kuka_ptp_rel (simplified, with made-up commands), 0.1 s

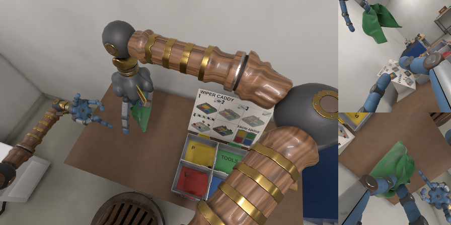R joints 34 102 -87 118 102 -87 -9, 556 -41 518, 0 0 -100, -4 100 0, 0, tips 0 -7 179, 116 0 177, 0 12 180, -116 0 177. L joints 82 27 -84 77 131 -95 -8, 555 209 290, 0 -97 26, -100 0 0, 27, tips 0 24 179, 146 0 157, 0 -23 179, -146 0 158. Torso joints 589. Base. Camera 257 -259 1090, 45 15 -88, 31 -95 0

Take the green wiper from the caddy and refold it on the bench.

R: PTP_REL {A1 -0.09, A2 -0.25, A3 0.24, A4 -0.01, A5 -0.32, A6 -0.25, A7 -2.58}
L: PTP_REL {A1 -0.03, A2 -0.42, A3 0.05, A4 -0.02, A5 0.26, A6 -0.10, A7 -0.07}
L: GRIP(27.7)
